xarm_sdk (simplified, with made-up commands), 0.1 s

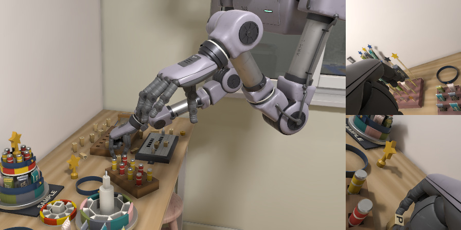R 434 -283 44, 5 -1 -100, 94 -33 5, 5, tips 15 32 124, 22 61 126, 5 43 74, -11 40 66, -27 38 59. L 439 260 394, 17 0 -99, -99 0 -17, 96, tips 15 12 123, 26 -105 124, 5 -106 125, -16 -106 122, -40 -102 103. Base. Camera 663 859 620, -34 -88 -33, -94 35 5
right.set_servo_cartesian([433.6, -282.8, 43.7, 177.3, -0.6, 70.7])
right.set_gripper_position(47)
right.move_thumb(14.9, 31.7, 124.4)
right.move_index(21.6, 60.5, 125.8)
right.move_middle(5.0, 43.5, 74.0)
right.move_ring(-11.3, 40.1, 66.1)
right.move_little(-27.1, 37.8, 59.4)
left.set_servo_cartesian([439.4, 260.1, 394.0, -170.2, 0.0, -89.9])
left.set_gripper_position(850)
left.move_thumb(15.0, 12.0, 123.1)
left.move_index(25.9, -105.4, 124.4)
left.move_middle(5.0, -106.2, 125.3)
left.move_ring(-16.1, -106.3, 121.7)
left.move_little(-39.7, -102.0, 103.2)
base.move(0.0, 0.0, 0.0)

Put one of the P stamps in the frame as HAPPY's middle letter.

right.set_servo_cartesian([433.6, -282.8, 61.7, 177.3, -0.6, 70.7])
right.set_gripper_position(0)
right.move_thumb(15.9, 42.7, 120.4)
right.move_index(20.6, 49.5, 120.8)
right.move_middle(5.0, 43.5, 71.0)
right.move_ring(-11.3, 40.1, 63.1)
right.move_little(-27.1, 37.8, 56.4)
left.set_servo_cartesian([439.4, 260.1, 394.1, -170.2, 0.0, -89.9])
base.move(-0.1, -0.1, 0.0)
